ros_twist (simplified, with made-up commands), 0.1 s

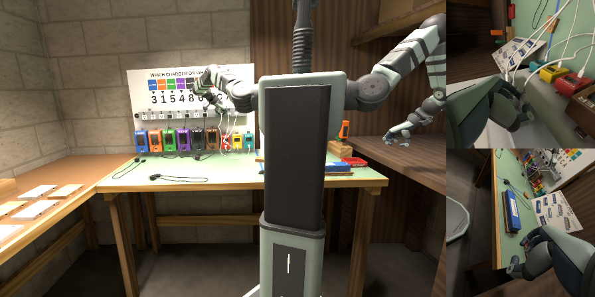R 332 -380 173, 0 0 -100, 42 91 0, 14, tips 14 21 90, 14 58 91, 5 37 62, -9 33 55. L 570 530 284, 59 27 -76, -33 94 8, 6, tips 17 -25 91, 15 -50 92, 6 -38 53, -9 -37 47. Base. Camera -820 -64 447, 89 38 -25, 38 -92 -5

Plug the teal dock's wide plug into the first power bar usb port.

right_twist: {linear: {x: -0.001, y: 0.004, z: 0.002}, angular: {x: 0.00, y: 0.00, z: 0.00}}
right_gripper: {position: 0.014}
right_thumb: {thumb_x: 0.000, thumb_y: 0.000, thumb_z: 0.000}
right_index: {index_x: 0.000, index_y: 0.000, index_z: 0.000}
right_middle: {middle_x: 0.000, middle_y: 0.000, middle_z: 0.000}
right_ring: {ring_x: 0.000, ring_y: 0.000, ring_z: 0.000}
left_twist: {linear: {x: 0.006, y: 0.002, z: 0.000}, angular: {x: 0.24, y: 0.04, z: -0.01}}
left_gripper: {position: 0.000}
left_thumb: {thumb_x: 0.000, thumb_y: 0.000, thumb_z: 0.000}
left_index: {index_x: 0.000, index_y: 0.000, index_z: 0.000}
left_middle: {middle_x: 0.000, middle_y: 0.000, middle_z: 0.000}
left_ring: {ring_x: 0.000, ring_y: 0.000, ring_z: 0.000}
cmd_vel: {linear: {x: 0.000, y: 0.000}, angular: {z: 0.00}}
